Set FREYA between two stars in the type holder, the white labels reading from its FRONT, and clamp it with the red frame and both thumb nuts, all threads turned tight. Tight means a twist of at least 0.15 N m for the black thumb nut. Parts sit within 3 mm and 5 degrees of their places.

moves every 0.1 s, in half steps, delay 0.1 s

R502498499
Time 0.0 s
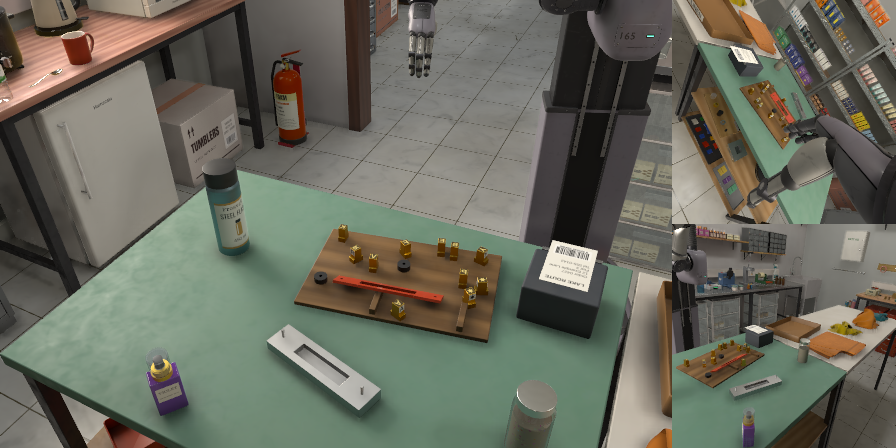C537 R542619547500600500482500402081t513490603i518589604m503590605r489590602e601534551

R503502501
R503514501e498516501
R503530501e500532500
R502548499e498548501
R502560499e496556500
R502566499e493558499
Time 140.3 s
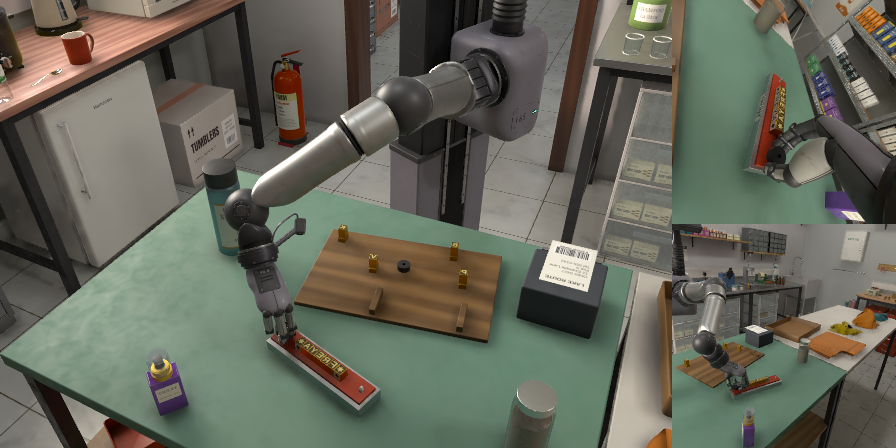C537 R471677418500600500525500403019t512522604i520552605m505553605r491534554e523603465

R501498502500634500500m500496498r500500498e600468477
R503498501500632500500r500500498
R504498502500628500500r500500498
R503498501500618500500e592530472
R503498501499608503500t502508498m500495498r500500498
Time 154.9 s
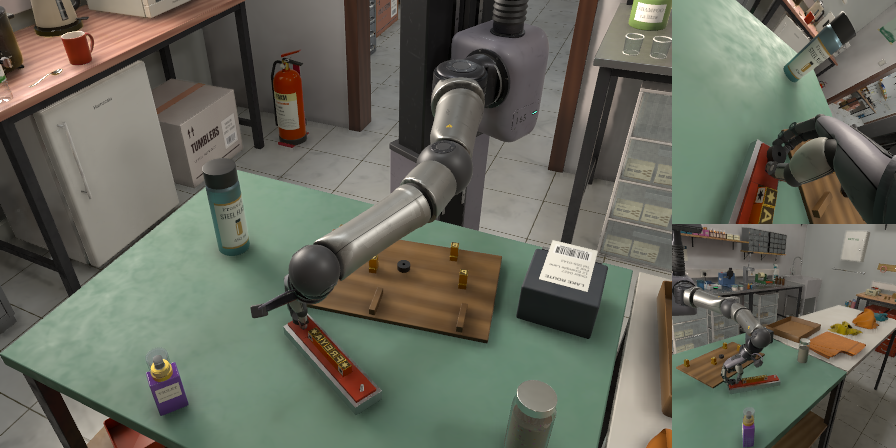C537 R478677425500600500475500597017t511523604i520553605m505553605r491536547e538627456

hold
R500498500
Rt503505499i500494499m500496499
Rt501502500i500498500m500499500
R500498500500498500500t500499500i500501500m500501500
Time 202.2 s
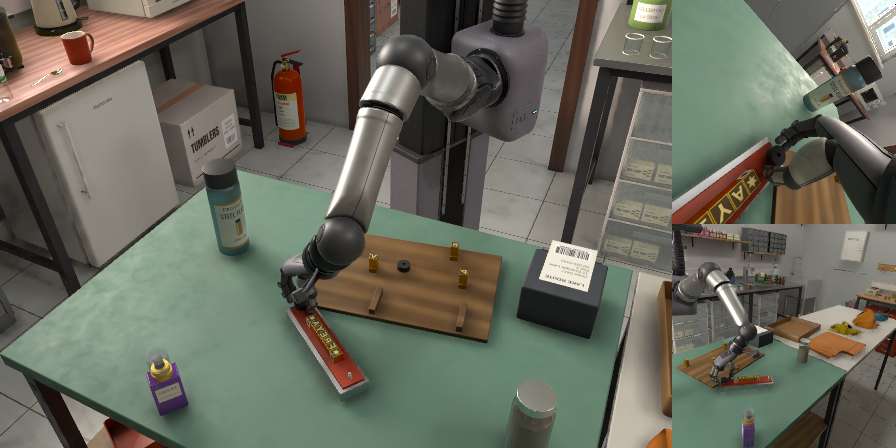C537 R478677434500600500428500569031t512517604i520561605m505561605r491534555e525588472

hold
hold
hold
Rt501505500i500497500m500496500
R501498502500502500500
Ri500496500m500496500
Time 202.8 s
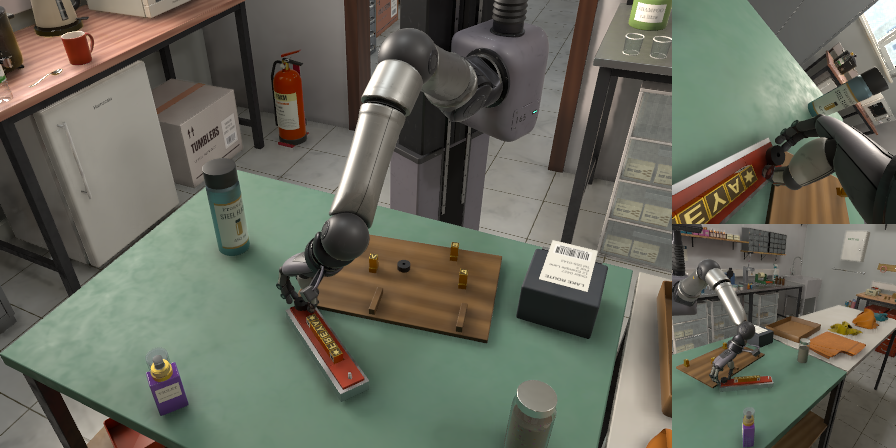C537 R478677434500600500423500564030t512518604i520560605m505560605r491534555e525587472

R501498502500504500500t500504500i500497500m500496500
Rt500499500i500497500m500496500
R501498502501506502500i500497500m500496500
R501500502500512500500i500497501m500495501
R500500500500520500500i500497500m500495500
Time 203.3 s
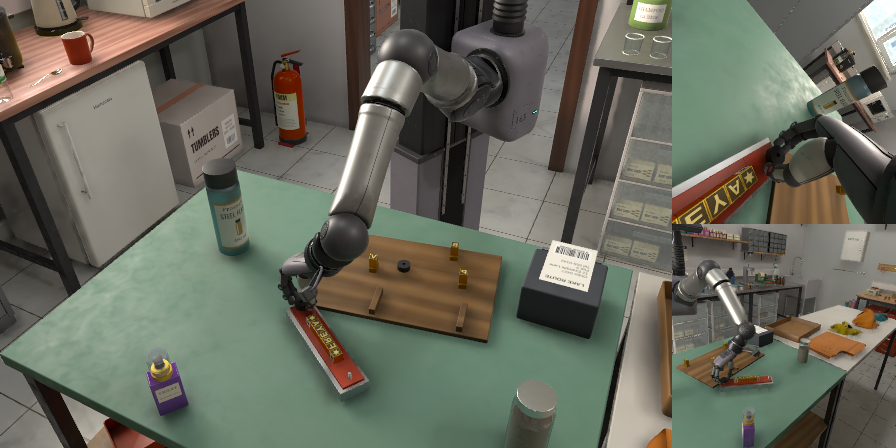C537 R478677434500600500425500566022t512520605i520555605m505554605r491534555e525587472

R502498499500534500500i500496500m500497500
R502498499500546500500t500502500i500499500m500498499
R502498499500556500500t501511498i499496499m500494498r500500499
R502500499500560500500t502520494i499492497m499490495r500500498
R501498502500560500500t504525492i498489496m499486493
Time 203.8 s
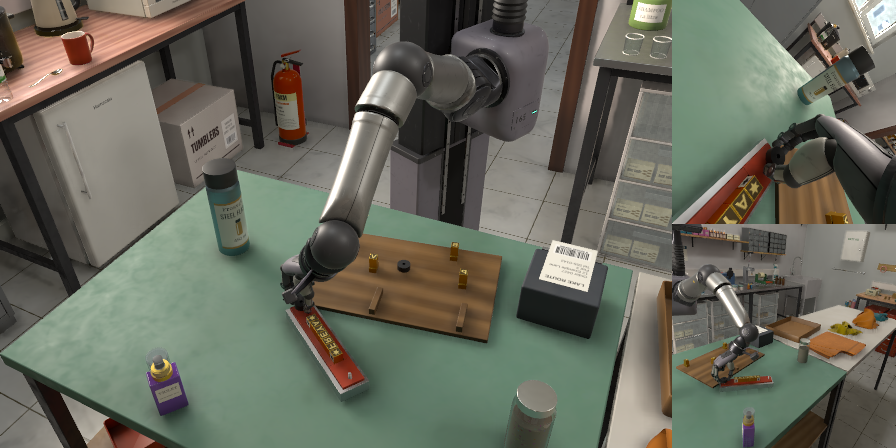C537 R477677434500600500444500583019t511521604i520552605m505552606r491534555e523592470

R501498502500558500500t505520494i499491497m499488494r500500498
R501498502500552500500t507521493i498491497m500487494r500500498e473542502
R501498502500542500500t510523492m500486493r500500498
R501498502500528500500r500500498
Rt513523492m498485493r500500498
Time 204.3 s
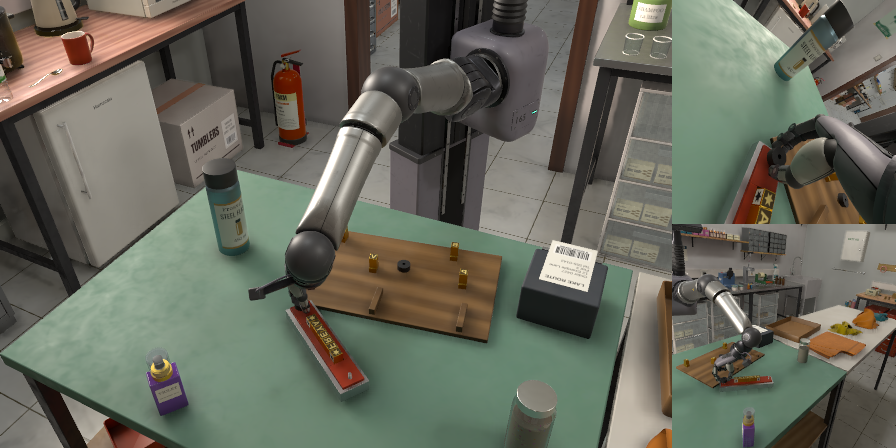C537 R477677434500600500480500598015t505523604i520550605m506552606r491534552e518601469

hold
Rt515523492m497484492r500501498
R504498502
hold
Rr500501498
hold
Rt507512497i499496499m500492497r500500499
Rt499500500i500501500m500499500r500499501
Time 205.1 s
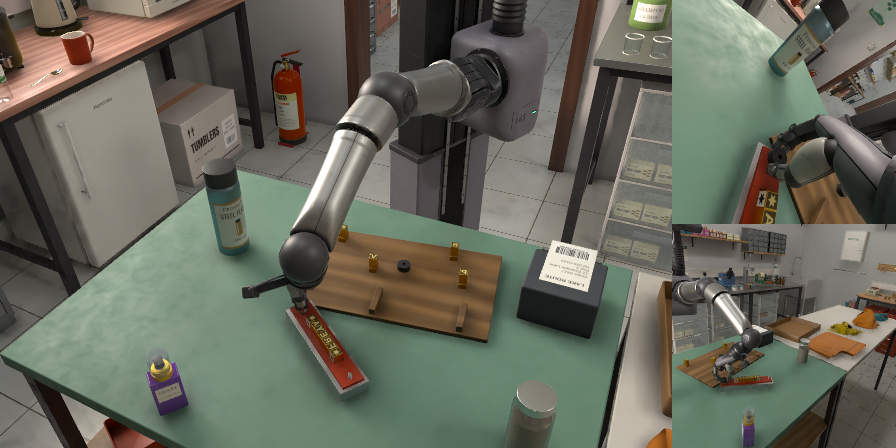C537 R477677434500600500485500599016t509523604i520549604m505552606r491535547e517602469

R504498502500504500500t500499500i500502500m500501500
Rt500498500i500503500m500503500
R503498501500504500500t501497500i500504500m500504500
R503498501500504500500t502494500i500508500m500508499r500500502
Rt503496500i500509500m500506499r500499504
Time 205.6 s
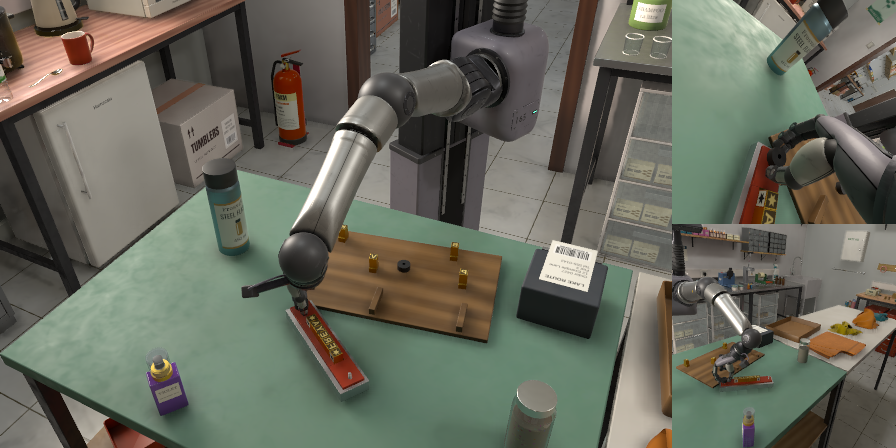C537 R477677434500600500487500599024t508519604i520554605m505557606r491534548e517603469

Rt503499500i500506500r500499505
Rt503501500r500500505
hold
hold
R501490502
R501480502
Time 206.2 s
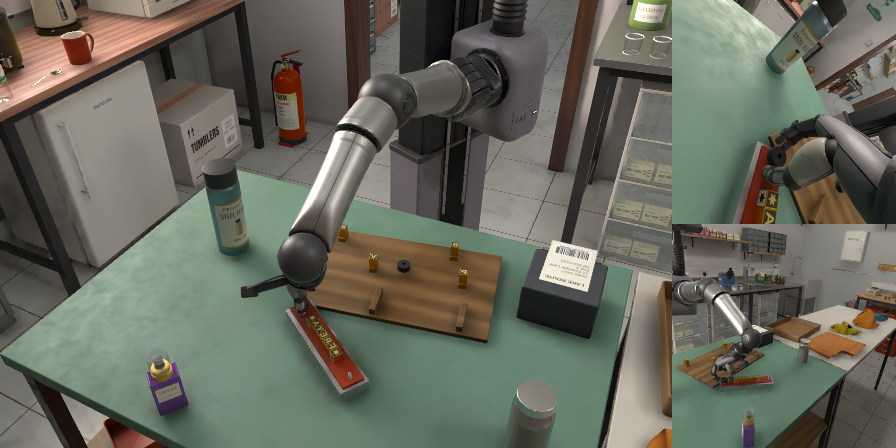C537 R477677434500600500488500599032t512517604i520561605m505562605r491534555e517603469

R501466502
R502456503
R502448503
R503446501
R503454501
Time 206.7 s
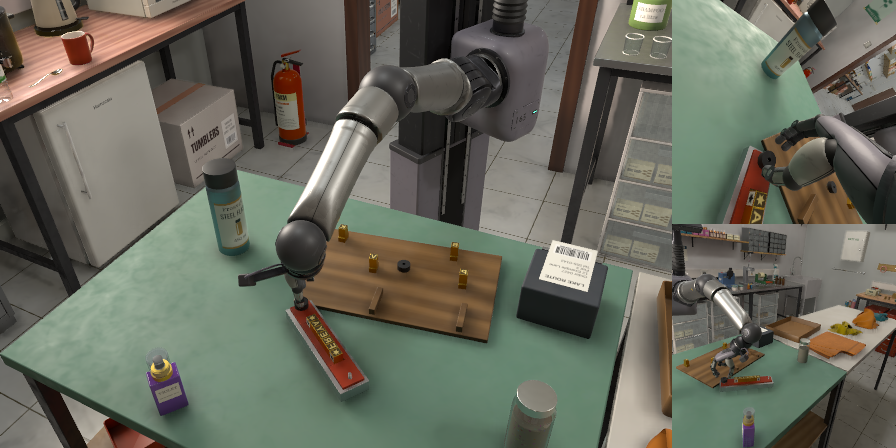C537 R477671434500600500488500599032t512517604i520561605m505562605r491534555e517599470

R503466501
R501480502
hold
hold
hold
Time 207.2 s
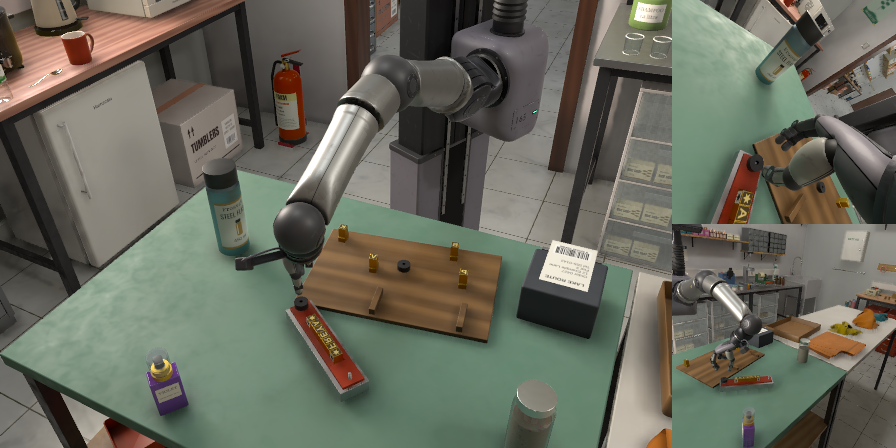C537 R477664434500600500488500599032t512517604i520561605m505562605r491534555e518596471

hold
R499498503500500504500
R489496502500498512500
R478494501500496523500
R462490499499492538500
R450486497498488552500
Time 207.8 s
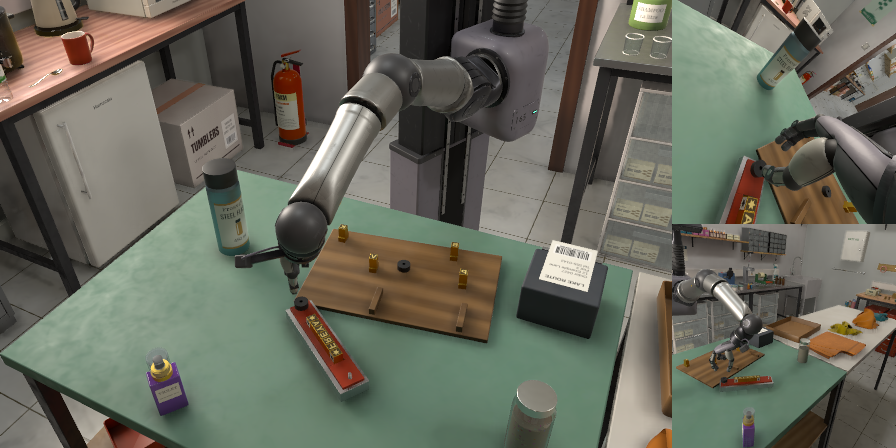C537 R474664434492600500487499599032t512517604i520561605m505562605r491534555e519596471

R438476492499482565500
R431464485496474574500
R428450472495464579500
R433438460494454582500
R447432445496442581500e588496468
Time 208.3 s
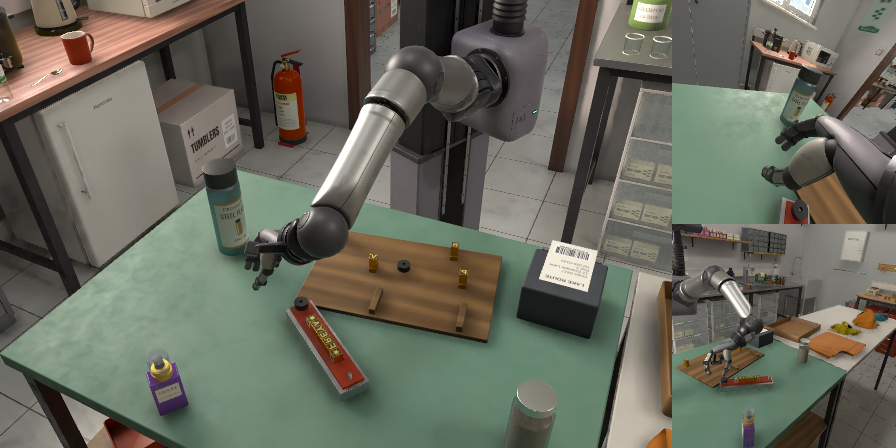C537 R459657430447584492472491596032t512517604i520561605m505562605r491534555e527592468

R467432431496432574500e600504465
R495442420502422563500e609514465
R523460415509414548500e614524469
R553480416514412529500e619530475
R582498422518414508500e624530486
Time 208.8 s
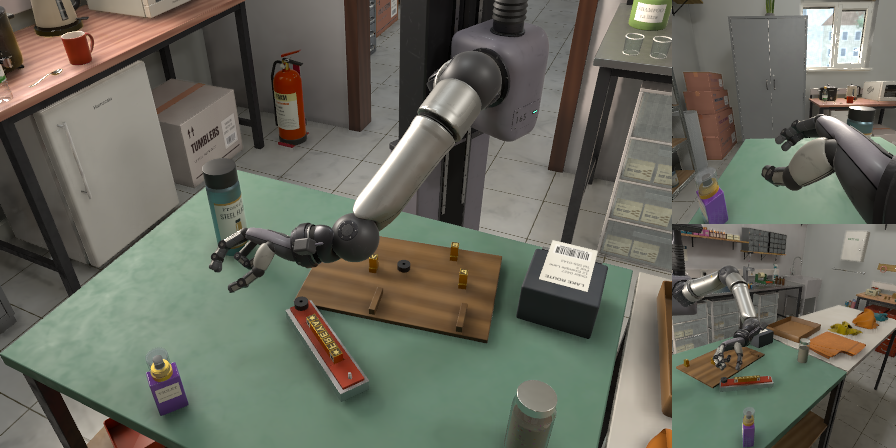C537 R454644414427553456436469570032t512517604i520561605m505562605r491534555e548593461

R609514437521422488500e624524498
R625530460526434473500e621522509
R634544492532448463500e619524519
R635554526539462456500e615528526
R629558559545478453500e610530534
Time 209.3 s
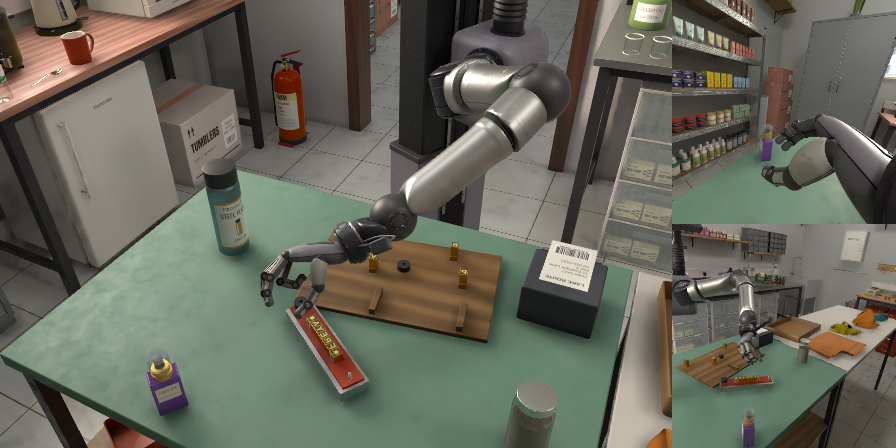C537 R479650403463569438407472524032t512517604i520561605m505562605r491534555e574598461

R620558592549494453500e604534539
R610554619549510458500e596542542
R604546632549520460500e589542546
R595534639547530466500e578540547
R586524640543534470500e569538548
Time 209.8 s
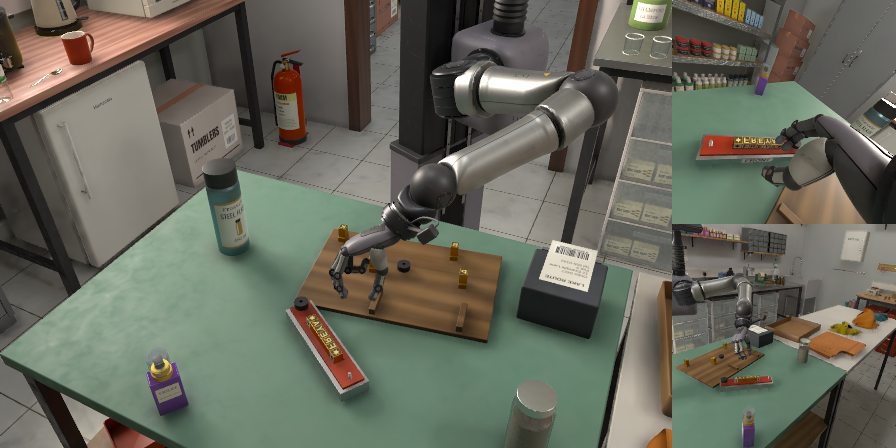C537 R504662424489593465402496518032t512517604i520561605m505562605r491534555e596606469

R575514634540538477500e558534545
R567506623536538482500e546530540
R557500610531536486500e540526537
R549498592525530490500e530522531
R537496571519524493500e524514525
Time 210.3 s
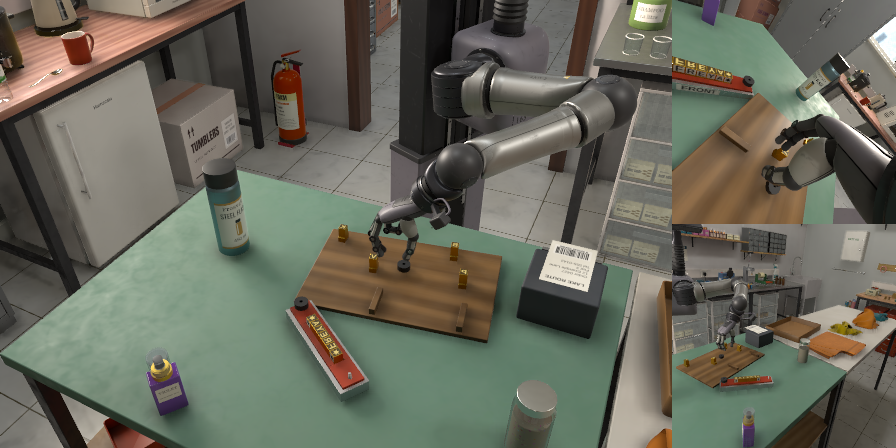C537 R519665452498600492410501543032t512517604i520561605m505562605r491534555e609613479

R526496549513518495500e513510515
R515496530
R508498514
hold
hold
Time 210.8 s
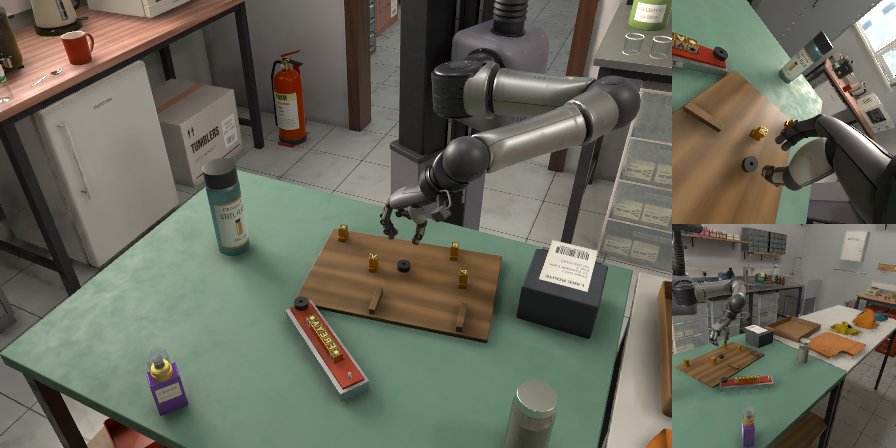C537 R524664461500600500415500552032t512517604i520561605m505562605r491534555e612615483

hold
R501504502t500499500i500502500m500501500
R501510502
R501522502
R501530502
R501536502
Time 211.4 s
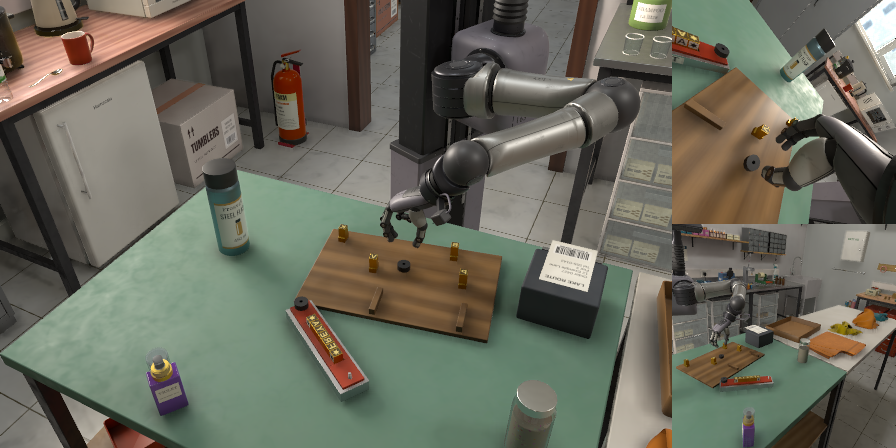C537 R524667461500600500415500552034t512516604i520563605m505563605r491534555e612615483

R501538502
R501538502500502500500
R501538502
R501538502
R501536502e498528497
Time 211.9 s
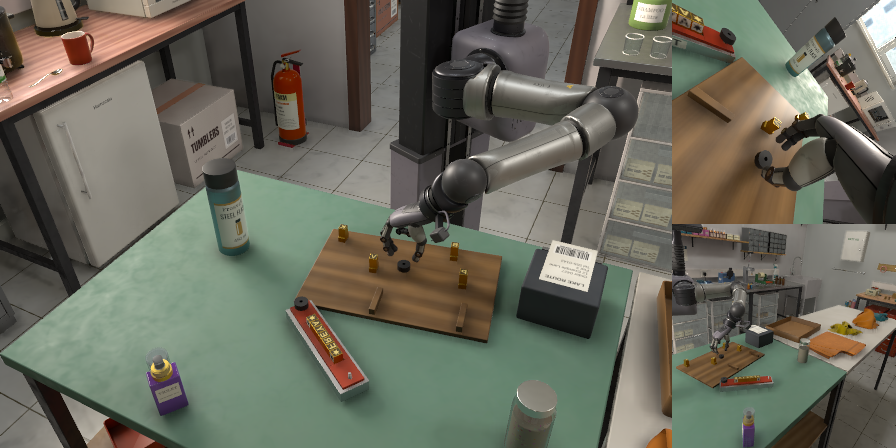C537 R524675461500600500415500553034t512516604i520563605m505563605r491534555e612619482

R501532502e498522497
R499526503
R500516500
R501510502
hold
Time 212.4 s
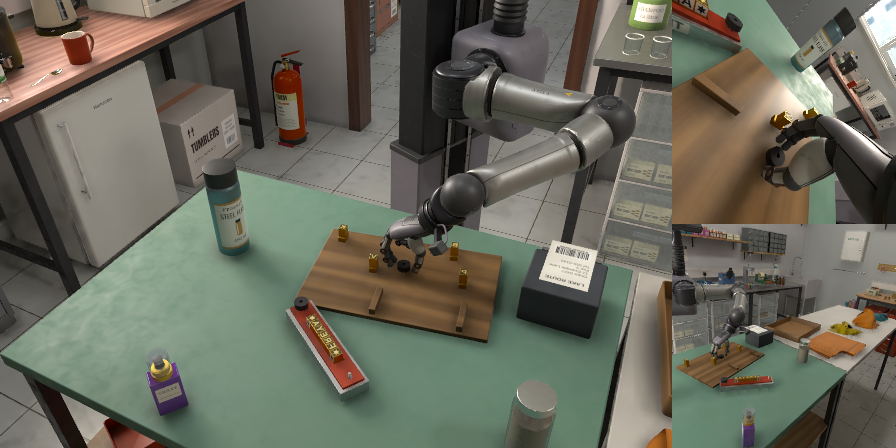C537 R524681461500600500415500553034t512516604i520563605m505563605r491534555e611623481

hold
hold
Rt500504500i500497500m500496500
R500498504500502500500t500505500i500496500m500495500
Rm500495500
Rt500504500i500497500m500495500
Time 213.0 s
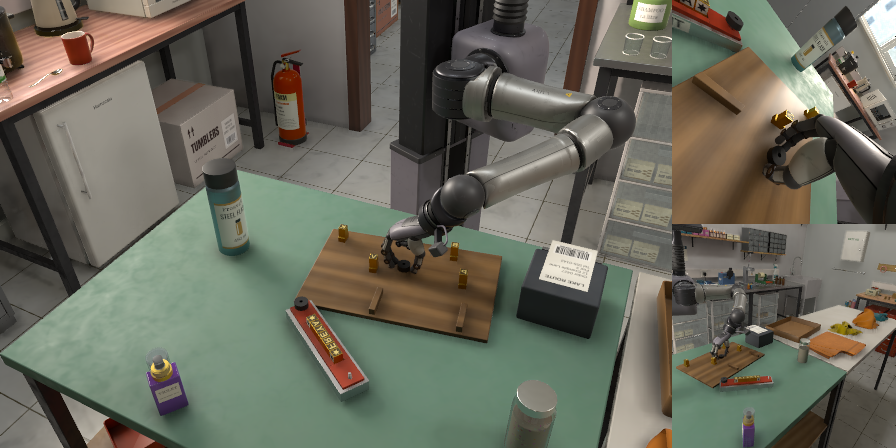C537 R524681461500600500415500553027t512520604i520560605m505559605r491534555e611623481

Rt500503500i500497500m500495500
Rt500503500i500497500m500495500
Rt500501501i500497501m500499500
R501496502t500499500i500497500
R501488502i500496501
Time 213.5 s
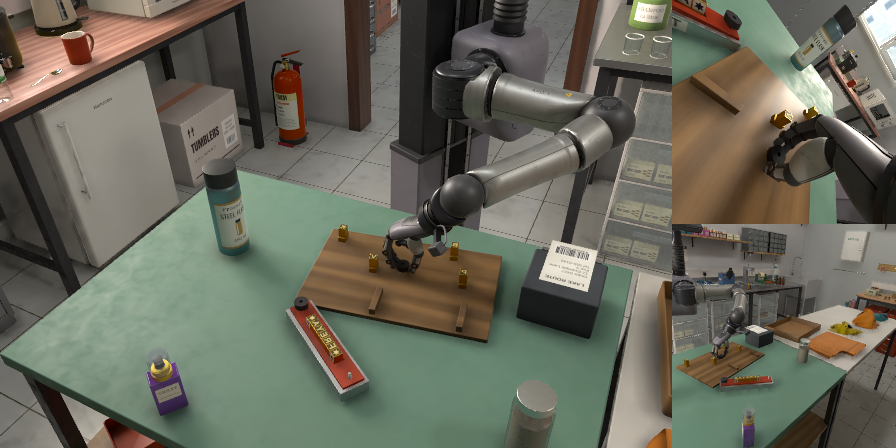C537 R524681461500600500416500554021t512522605i520556605m505555606r491534555e611623481

R501476502i500495500
R501462502i500495500
R503454501t501505499i500498499m500498499
R500454496498492501500t501508499m500497499r500500498
R495458487499480503500
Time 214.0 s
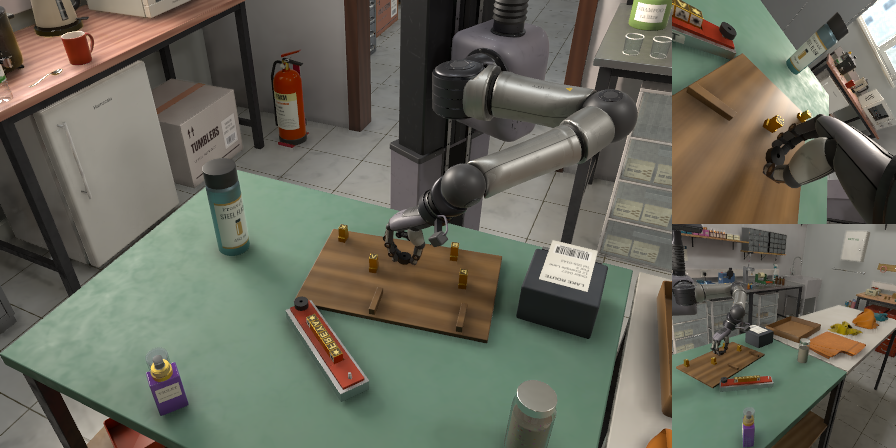C537 R524675461500600500416500554020t512521604i520553606m505554605r491534555e612620481

R486464469501456502500i499497499r500500498e503476505
R481470451500432500500m500497499r500500498e496466500
R475472433500410500500t500505499r500500498e485442495
R470474425500396500500e467412487
R469476423498392501500t500506499r500501498e445386481
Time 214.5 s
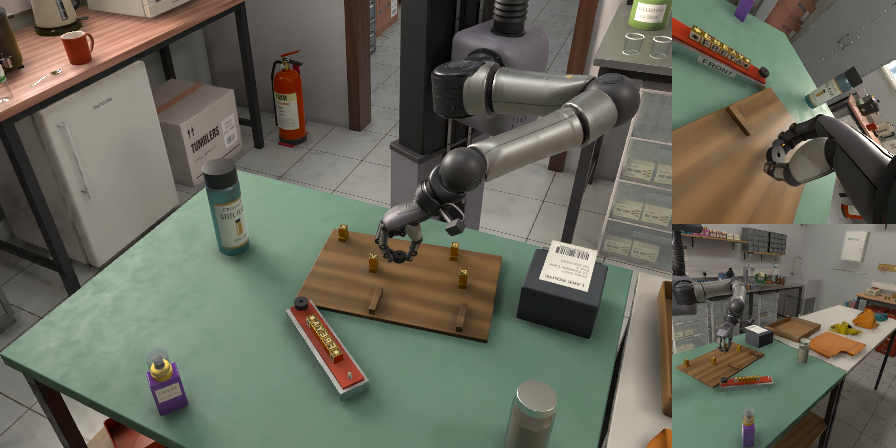C537 R520669452500600500401500515019t513522605i520554606m505554605r491534552e611613482

R469478426498394501500t501507498i499495499m500496499e408348481
R470482432498404501500r500501498e364318493
R474486439499414503500e335322506
R480490445500420500500m500497499e354378504
R479494440500414500500r500500499
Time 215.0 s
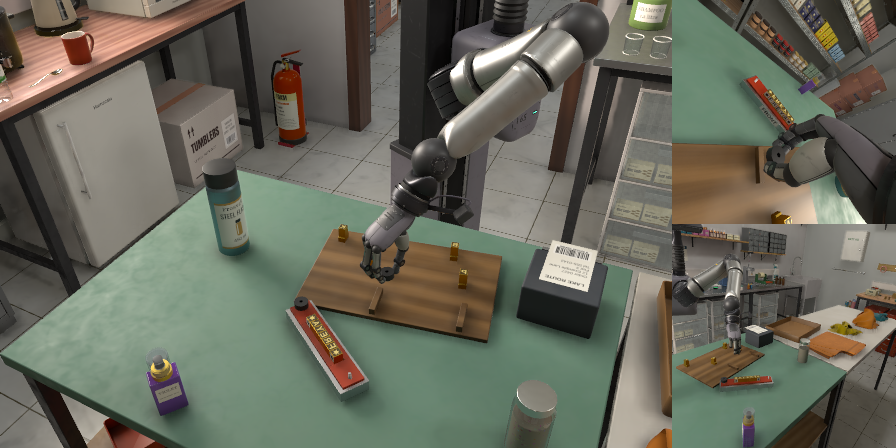C537 R514665436500600500416500446019t513522604i520553606m505553605r491535549e591582479

R476494431500402500500t500507499i500497499m500498499
R469498419498390504500t500505499
R465502416498384504500t500506499r500500501
R465510416498382501500t500507499m500497499
R465514416498382501500i499496499
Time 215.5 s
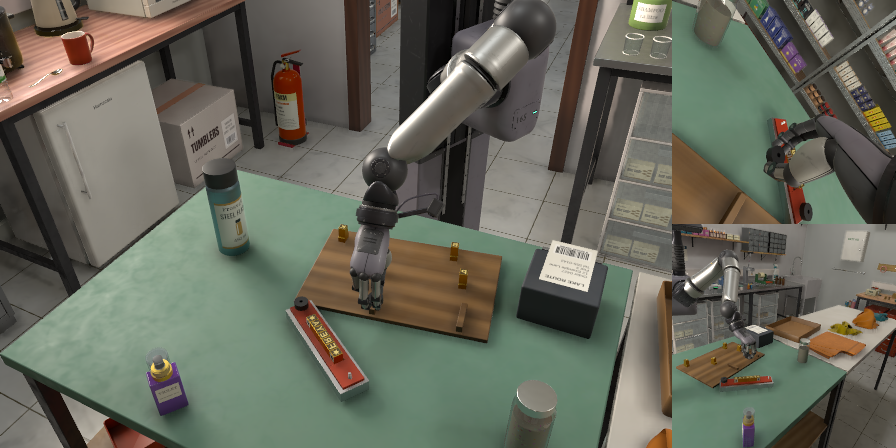C537 R508665421500600500473500404019t512522604i520553606m505553605r491535549e568578472

R468518417498382501500t501508498r500500499e366566455
R468520417498384501500e369588458
R470520425500392500500e379604466
R473518433500406500500e386614476
R478516446500422500500
